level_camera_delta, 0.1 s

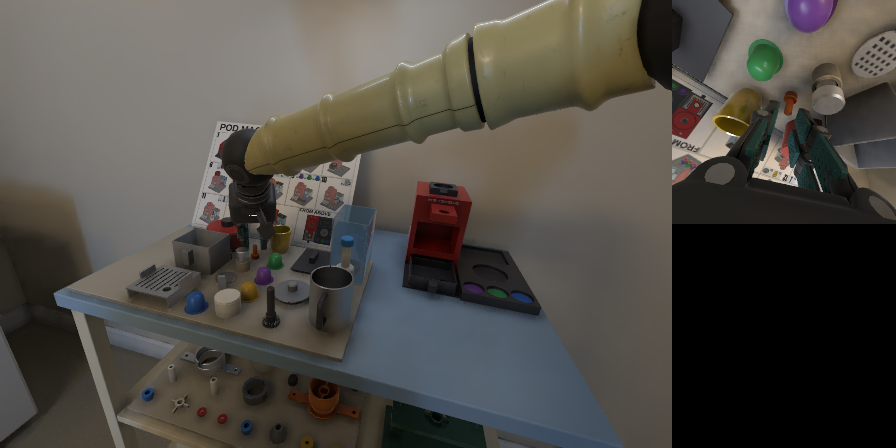R -158 283 594, -14 83 53, -96 1 -26, 24. Camera 341, 2 38 93, 100 -7 0

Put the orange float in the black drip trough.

R500500500500500500476
